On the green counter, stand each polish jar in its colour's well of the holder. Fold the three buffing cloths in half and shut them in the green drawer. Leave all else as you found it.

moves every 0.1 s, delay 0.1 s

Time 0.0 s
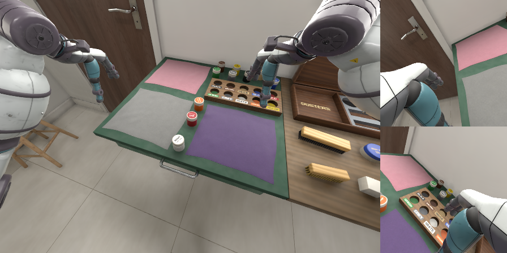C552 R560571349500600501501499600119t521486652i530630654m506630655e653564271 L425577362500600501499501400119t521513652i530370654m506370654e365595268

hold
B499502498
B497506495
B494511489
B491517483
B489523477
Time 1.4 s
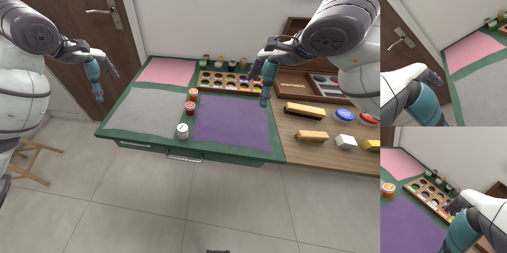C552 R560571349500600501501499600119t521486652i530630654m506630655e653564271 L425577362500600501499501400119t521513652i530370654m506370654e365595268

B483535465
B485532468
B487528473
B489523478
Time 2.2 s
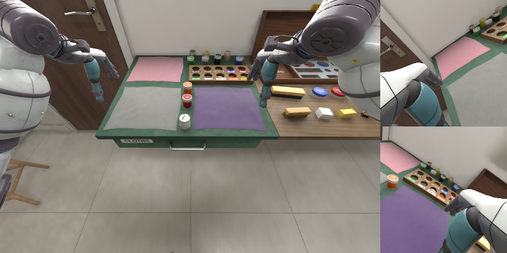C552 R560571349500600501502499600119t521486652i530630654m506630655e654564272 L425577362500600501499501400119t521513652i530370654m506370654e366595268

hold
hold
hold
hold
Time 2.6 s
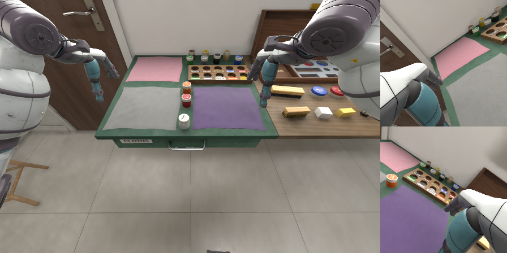C552 R560571349500600501502499600119t521486652i530630654m506630655e653564271 L425577362500600501499501400119t521513652i530370654m506370654e365595268

hold
hold
R496500502t500503501i500497501m500497500
R491500504500501500500t500506501i500494501m500493500
R486500508500502500500t500509501i500491501m500490500
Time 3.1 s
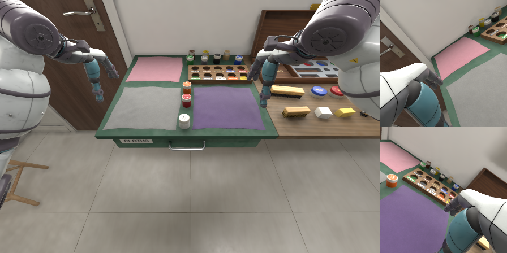C552 R560571349500600501502499600119t521487652i530629654m506630654e653564272 L425577362500600501499501400119t521513652i530370654m506370654e365595268

R482501510500503500500t500511501i500490500m500489500
R477501513500504500500t500511500i500490500m500489500
R472501515500505500500t500511500i500490500m500489500
R468500517500506500500t500510500i500489500m500489500e473494534
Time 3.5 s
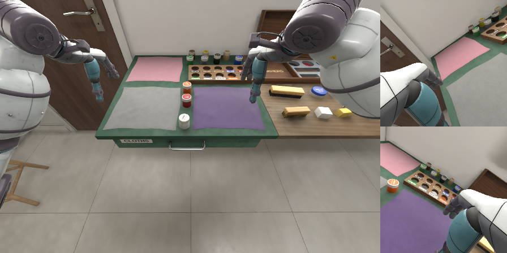C552 R553572353500600501506499600097t521499654i530616655m506617654e646566280 L425577362500600501499501400119t521513652i530370654m506370654e365595268

R466500518500507499500t500510500i500489500m500489500e477481534
R466500518500508499500t500511500i500489500m500489500e477470534
R466500518500509500500t500510500i500490500m500490500e476468533
R466500518501510500500t500508500i500496500m500495500e475467531
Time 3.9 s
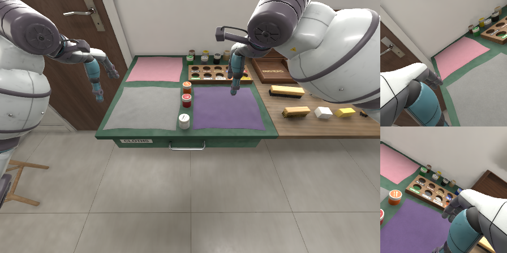C552 R540572360500600500515500599071t521512653i530603655m506603655e636560294 L425577362500600501499501400119t521513652i530370654m506370654e365595268

R466500518501510500500t500502500i500496500m500496500e473467530
R465500518500509500500t500502500e470465529
R465500519500509500500t500506499i500493499m500496499e470465527
R466500519500509501500t500500499i500499500m500499500e469463524
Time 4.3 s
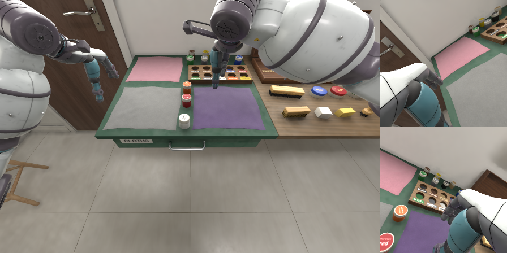C552 R526572367500600500528500596059t522518653i530597655m506597655e625547306 L425577362500600501499501400119t521513652i530370654m506370654e365595268

R466500518501509501500t500501500i500501500e467463522
R466501518501509500500t500498500e464462521
R466502518500508500500m500501500e464467519
R469506517500507500500e466480516
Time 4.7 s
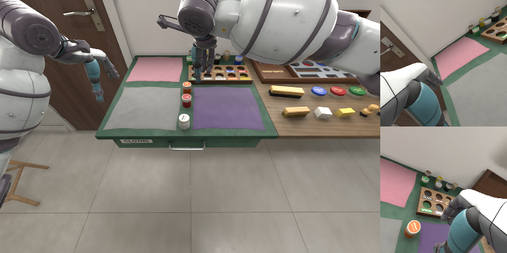C552 R512573374500600500540500592056t521520653i530596655m506596654e611532316 L425577362500600501499501400119t521513652i530370654m506370654e365595268

R473510515501506500500e470495513
R480515511501504500500
R487517507501503500500
R493516504500502500500
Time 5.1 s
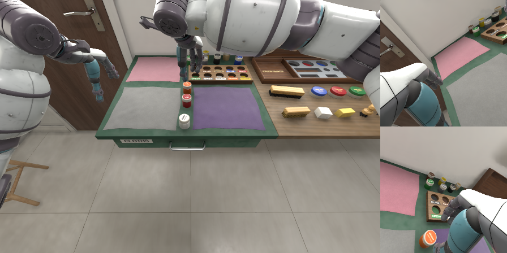C552 R501576380500600500548500588056t521520653i530596655m506596654e598528321 L425577362500600501499501400119t521513652i530370654m506370654e365595268

R497513501500502500500
R499507500
hold
hold
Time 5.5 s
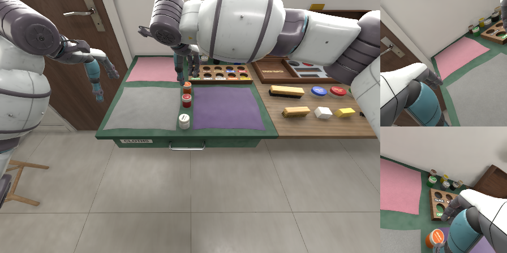C552 R499582381501600499550500586056t521520653i530596655m506596654e596530322 L425577362500600501499501400119t521513652i530370654m506370654e365595268

hold
R500504500
R499509500500500501500
R499514500
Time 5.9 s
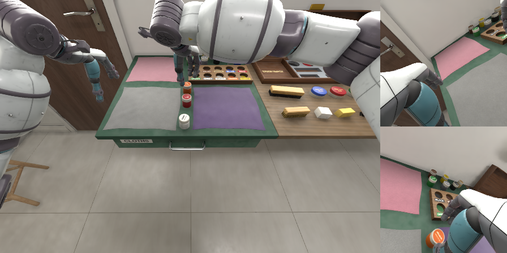C552 R499582381500600500550500586056t521520653i530596655m506596654e596531323 L425577362500600501499501400119t521513652i530370654m506370654e365595268

R499515500
R500514500501500500500
R499511500
R500507500
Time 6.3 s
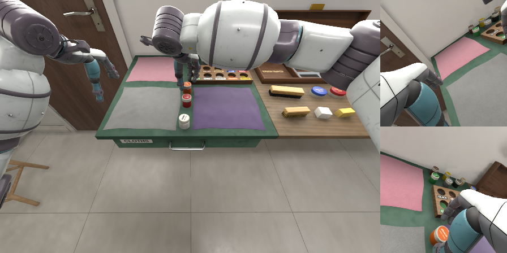C552 R499588381500600500550500586056t521520653i530596655m506596654e596534322 L425577362500600501499501400119t521513652i530370654m506370654e365595268

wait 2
Rt500502500i500498500m500498500
Rt500505500i500495500m500495500
Ri500495500
Rt500504500i500495500m500495500
